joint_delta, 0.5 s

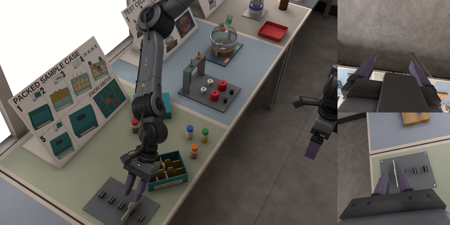R joints 18 49 -36 67 -20 -35 -95, 559 -544 98, 52 -29 -80, -50 -87 0, 28. L joints 20 -8 -34 93 11 -114 84, 463 -9 261, 0 -1 -100, 86 -51 1, 94. Torso joints 614. Base. Camera 1167 -409 1112, -69 -3 -73, -4 100 0

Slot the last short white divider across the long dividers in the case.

R516483489461512517482500 L500500501500500500500500 B500500500
